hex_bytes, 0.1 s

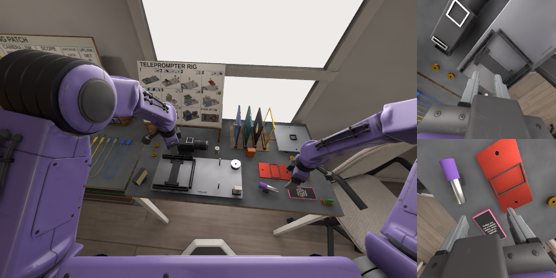R 364 641 286, 0 100 1, 40 -1 91, 76. L -159 573 394, -1 100 -1, 43 0 -90, 29. Base. Head 0 52. Camera 1530, 0 78 62, 100 0 0

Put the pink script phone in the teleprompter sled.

71D7D48877FC7FD7182FC800800800800800800B1B800800800800800
